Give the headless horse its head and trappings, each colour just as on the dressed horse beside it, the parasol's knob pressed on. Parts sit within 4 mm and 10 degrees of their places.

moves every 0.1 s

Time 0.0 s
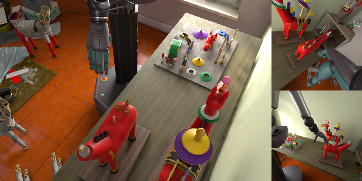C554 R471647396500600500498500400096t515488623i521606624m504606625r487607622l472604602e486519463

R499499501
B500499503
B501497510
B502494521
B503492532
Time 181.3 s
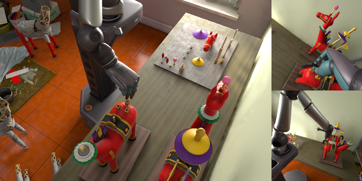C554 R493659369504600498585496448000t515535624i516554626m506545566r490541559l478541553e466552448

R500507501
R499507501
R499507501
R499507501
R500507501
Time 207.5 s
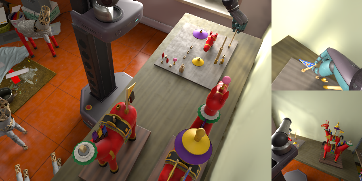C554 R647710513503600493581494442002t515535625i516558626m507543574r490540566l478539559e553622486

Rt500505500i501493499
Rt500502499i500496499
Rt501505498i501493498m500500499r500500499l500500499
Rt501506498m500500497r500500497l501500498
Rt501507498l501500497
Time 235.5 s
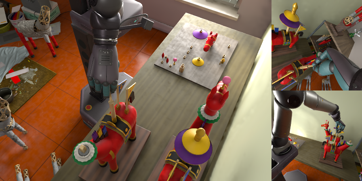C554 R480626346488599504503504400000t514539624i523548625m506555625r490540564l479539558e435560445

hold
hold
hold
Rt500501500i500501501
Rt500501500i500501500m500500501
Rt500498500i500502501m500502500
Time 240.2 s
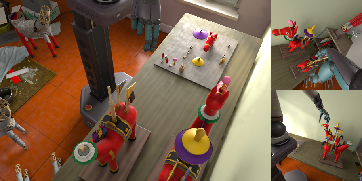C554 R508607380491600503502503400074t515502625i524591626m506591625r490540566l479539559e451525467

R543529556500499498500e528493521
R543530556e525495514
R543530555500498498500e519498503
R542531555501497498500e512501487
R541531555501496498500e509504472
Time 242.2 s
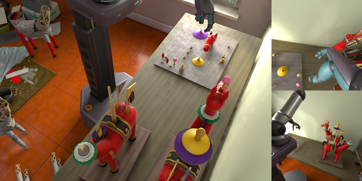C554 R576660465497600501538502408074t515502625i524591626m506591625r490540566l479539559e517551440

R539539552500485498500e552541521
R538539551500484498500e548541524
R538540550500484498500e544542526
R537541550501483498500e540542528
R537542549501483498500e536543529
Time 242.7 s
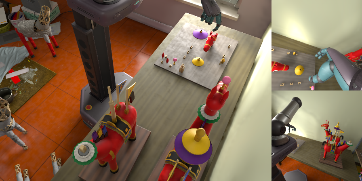C554 R593678488499600501559501420074t515502625i524591626m506591625r490540566l479539559e537568450

R537542549501482498500e533544530
R536544548501482498500e530546531
R536545547501482498500e526545532
R534548545501482498500e523548532
R532550542501482498500e520550532
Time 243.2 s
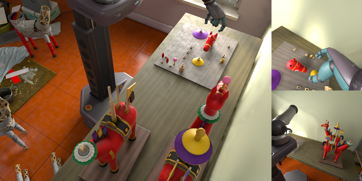C554 R608696507500600502577501436074t515502625i524591626m506591625r490540566l479539559e548585462

R529552537501484498500e516550530
R522548528501488499500e512546526
R515542519e508539521
R508528509500497499500e504526513
R503514504
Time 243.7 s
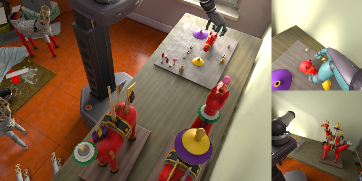C554 R616714516500600502585501447074t515502625i524591626m506591625r490540566l479539559e553602472

hold
R499500500
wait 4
R498499499
hold
hold
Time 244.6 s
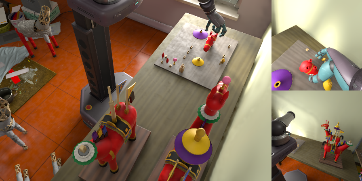C554 R616714516501600502585500447074t515502625i524591626m506591625r490540566l479539559e553603473

hold
R499508499
R499518499
R499527499500500499500
R499530500
R498528500501500499500
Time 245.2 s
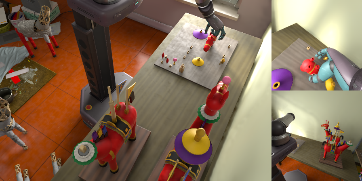C554 R616721516501600502585500447074t515502625i524591626m506591625r490540566l479539559e554608474

R498524500
R499515499
hold
hold
hold
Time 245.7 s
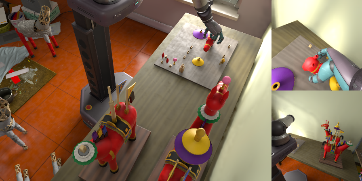C554 R616728516502600503585500447074t515502625i524591626m506591625r490540566l479539559e554613476

hold
Rt500504500i500497500m500495500
hold
Rm500495500
Rt500504500i500497500m500495500
Rm500495500
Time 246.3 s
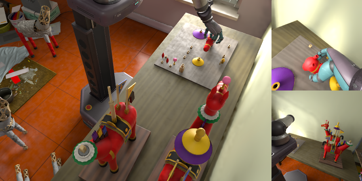C554 R616728516502600503585500447064t515507625i524587626m506584626r490540566l479539559e554613476

Rt500503500i500497500m500495500
Rt500503500i500497500m500495500
Rt500503500i500497500m500495500
Rt500504500i500497500m500495500
Rt500504500i500496500m500495500
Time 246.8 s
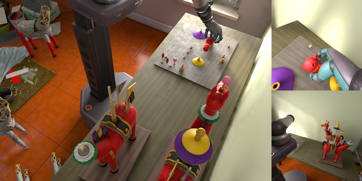C554 R616728516502600503585500447054t515511625i524583626m506578626r490540566l479539559e554613476

Rt500504500i500496500m500495500
Rt500504500i500496500m500499500
Rt500499500i500494500
hold
Rt500502499i500499499m500498499
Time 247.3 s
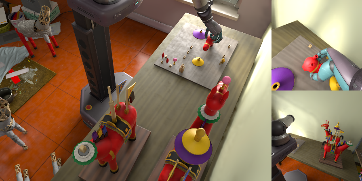C554 R616728516502600503585500447049t515513624i524578625m506575625r490540566l479539559e554613476

Rt500507499i500497499m500496499r500500499l500500499
Rt500509499i499496499m500496499r500500497l501500497
Rm500496499
Ri499495500m500495499r500500497l501501497
Rr500500497l500500497
hold
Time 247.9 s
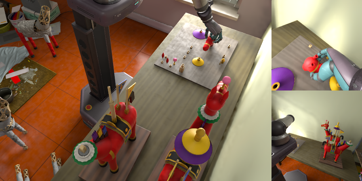C554 R616728516502600503585500447047t515515624i523577626m506575625r490540561l479539555e554613476

Rr500500497l500500498
hold
hold
R498490500i500496499m500496499r499501499l500501499e500495497
R498480500e500489493
R498470500
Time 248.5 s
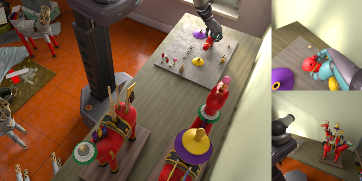C554 R616726516502600503585500447044t515517624i524575625m506574625r490541559l479540553e554612475

R499463498t501506500i500496500m500494499r500501499l500501499
R497453492t500505500i500497500
R494443485t500504500i500497500m500497500r500501499
R491444480i500496500m500497501r500499508l501498507e491455473
R492461483t500503500m500497501e492469478
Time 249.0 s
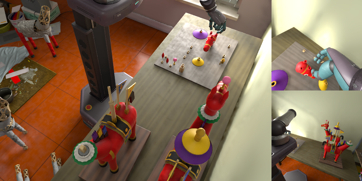C554 R614706512502600503585500447029t515525624i523569625m506567625r490541562l479540556e552597468

Ri500497501m500496501r500499507e495484488
Rt500503500i500497500m500495500l500500502
Rt500503500i500496500m500495500
Ri500495500m500495500
Rt499503500i500496500m500495500
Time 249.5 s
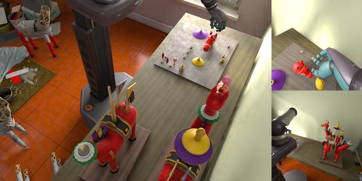C554 R614703510502600503585500447019t516528624i523563625m506560625r490540566l479539559e551593465

Rt499503500i500495500m500495500
Rt500503501i500495500m500495500
Rt500503501i500495500m500495500
Rt500504500i500495500m500495500
Rt500506500i500495500m500496500
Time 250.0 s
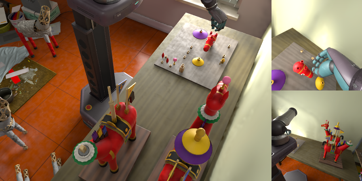C554 R614703510502600503585500447006t515533625i524556626m506552626r490540566l479539559e551593465

Rt500506500i500495500
Rt500497500i500504500m500511500
R499502501t500483500i501523501m500520500
R500505503t500471500i500529501m500531500
R501508505t500471500i500530500m500531500
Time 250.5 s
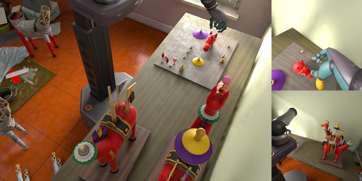C554 R614704510502600503585500447036t515522625i524573627m506570626r490540566l479539559e551593466

R501509505
R501510505
R501510505i500503499
R501510506
R501510506
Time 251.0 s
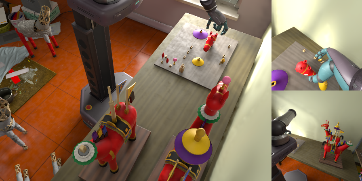C554 R615708513502600503585500447074t515502625i524591625m506591626r490540566l479539559e552597468

R501510505
R501510505
R501509505
R501509505500500499500
R500509505
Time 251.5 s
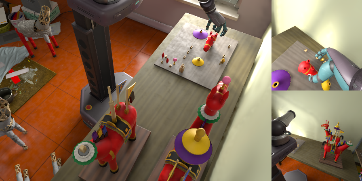C554 R616712515502600503585500447074t515502625i524591625m506591626r490540566l479539559e553601471

R501508505
hold
R500503502
hold
hold
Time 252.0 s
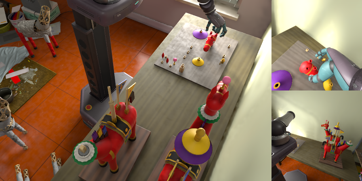C554 R616714516502600503585500447074t515502625i524591625m506591626r490540566l479539559e553603473

hold
hold
R498509500
R498519500
R498529500e502525506
R499532500e501529507
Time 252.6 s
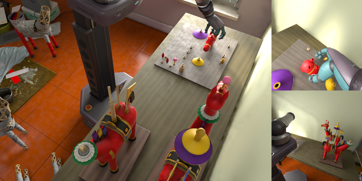C554 R616719516502600503585500447074t515502625i524591625m506591626r490540566l479539559e554606474

R499530499
R498525499
R499516499
hold
hold
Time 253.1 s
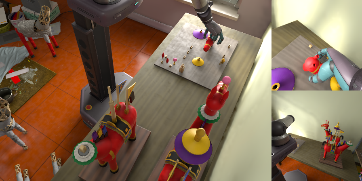C554 R616729516502600503585500447074t515502625i524591625m506591626r490540566l479539559e554614476

hold
hold
Rt500503500i500495500m500495500
hold
Ri500495500m500495500
Rt500503500i500495500m500495500
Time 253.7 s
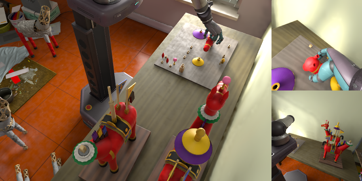C554 R616729516502600503585500447067t515505625i524586625m506587626r490540566l479539559e554614476

Rt500503500i500495500m500495500
Rt500503500i500495500m500495500
Rt500503500i500495500m500495500
Rt500503500i500495500m500495500
Rt500503500i500495500m500495500
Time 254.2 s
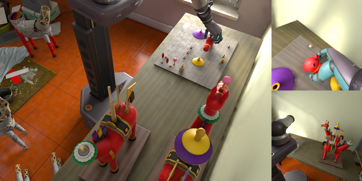C554 R616729516502600503585500447054t515509625i524578625m506578626r490540566l479539559e554614476

Rt500504500i500495500m500495500
Rt500504500i500495500m500494500
Rt500504500i499500500m500494500
Rt500502499i500499499m500499499
Rt500507499i499496499m500498498r500500498l500500498
Rm500497498r500500497
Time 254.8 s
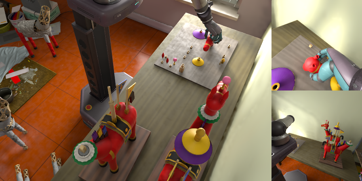C554 R616729516502600503585500447049t515512624i524575625m506575625r490540566l479539559e554614476

Rt500508500i500495500m500495499l501500497
Rr500500497
R498499500r500500497l501501498
Rl500500498
Rr500500497l500500498
hold
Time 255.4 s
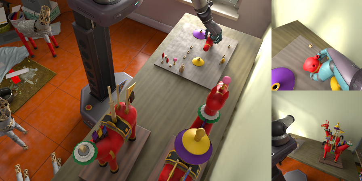C554 R616729516502600503585500447048t515512625i524575625m506574625r490540560l479539554e554614476

R499499500r500501498l500501498
R500499500
R500498499
R500497499r500501499l500501499
R500495499
R500494499
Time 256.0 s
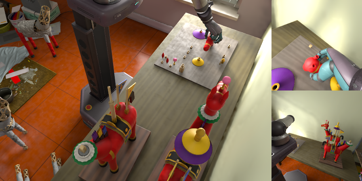C554 R616728516502600503585500447048t515512625i524574625m506574625r490542558l478541552e554614476

R499493500
R499492500
R499493500
hold
hold
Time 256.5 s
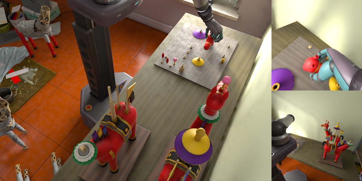C554 R616726516502600503585500447048t515512625i524574625m506574625r490542558l478541552e554612475

hold
hold
R499489499
R499479499
R497466494
R494459488t502508499m500497499r499501499e497468481
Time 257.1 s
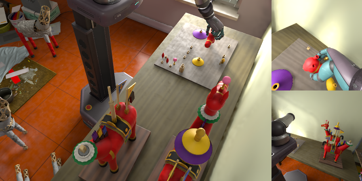C554 R616720515502600503585500447048t515512625i524574625m506574625r490542558l478541552e554608474

R489452473e493459468
R483449460e487452457
R477449447
R472451440500499501500
R469455436
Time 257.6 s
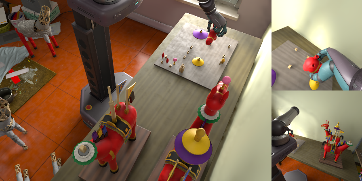C554 R609701498503600503585499447048t516512624i524574626m506574625r489542557l478541552e548589458

R468457435500499501500
R466460435e459452452
R465461434
R464462433500499501500t499508499
R463463433
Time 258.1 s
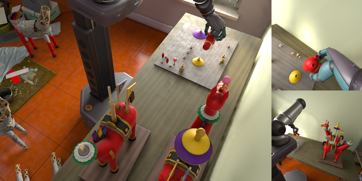C554 R598686474502600503585500448048t516512624i524574626m506574625r489542557l478541552e532569440

R462465434
R460466434
R459466434
R459466434500499501500
R458467435
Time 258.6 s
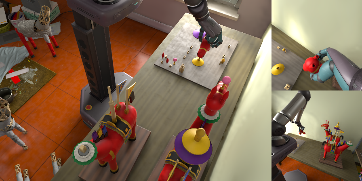C554 R581671445501600503586501449048t515512624i524574626m506574625r489542557l478541552e509552430

R457468435
R456469435500499500500t501508500
R456469435
R455470437
R456471438500499500500
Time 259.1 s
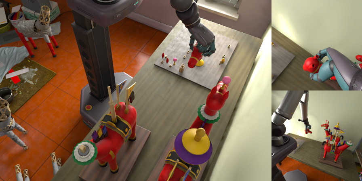C554 R564660420501600504587501450048t515512624i524574626m506574625r489542557l478541552e487539434

R455471439e496472549
R455470438500499500500e504477546
R454469438e502485533
R452469438e495491516
R449471438e491496504
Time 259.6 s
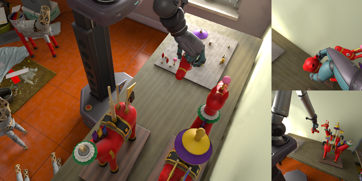C554 R547648395501600504587501451048t515512624i524574626m506574625r489542557l478541552e484530449

R448472438500500501500e490499497
R448473439500499501500e490502491
R448474439e490504487
R447474440e490507482
R446474440e490508479
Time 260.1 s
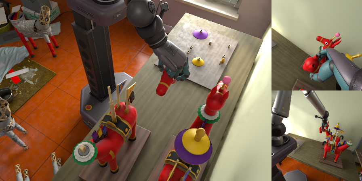C554 R527637370500600504588502452048t515512624i524574626m506574625r489542557l478541552e480531445

R446475441500499501500e490511476
R445476442e490513472
R444477442e488516469
R444477443e487519467
R443478443e485523464
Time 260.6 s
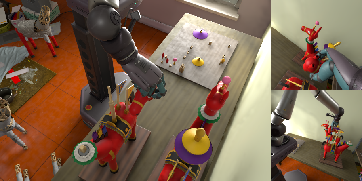C554 R505628347499600504588503453048t515512624i524574626m506574625r489542557l478541552e476536435

R442479444500499500500e483527462
R441481444e480531459
R440482445e477536457
R439485446e474543455
R438488447500500501500e470551454
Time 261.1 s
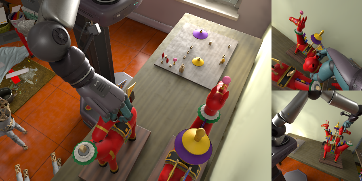C554 R482621324499600504588503454048t515512624i524574626m506574625r489542557l478541552e468548419

R442494452
R447499457
R455506465
R465514474499499500500
R476518484
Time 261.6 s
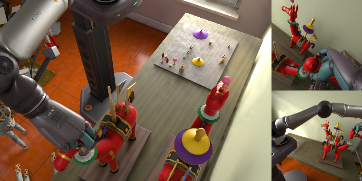C554 R464622309498600505588504454048t515512624i524574626m506574625r489542557l478541552e456573403

R487514492t502508500
R494507498
hold
hold
hold
hold
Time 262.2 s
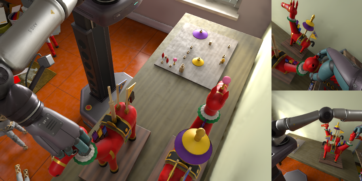C554 R460626307498600504589503454048t516512625i524574626m506574625r489542557l478541552e453580400

hold
R501499503
hold
Rt499508499m500497500
hold
hold
